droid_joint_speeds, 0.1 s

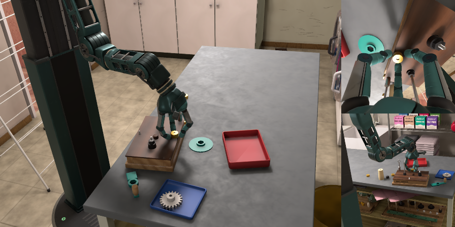R joints 0 11 85 15 -59 156, 509 28 69, 0 0 -100, -93 -36 0, 33, tips 0 -25 152, 22 12 153, -21 12 152. Torso joints 822. Base. Camera 1213 -666 747, -61 59 -52, 73 68 -7

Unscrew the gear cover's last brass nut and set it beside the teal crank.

[-0.02, 0.00, -0.01, -0.09, 0.03, 0.13, 0.78, 0.000, 0.000, 0.000, 0.000, 0.000, 0.000, 0.000, 0.000, 0.000, 0.000, 0.000, 0.000, 0.00]
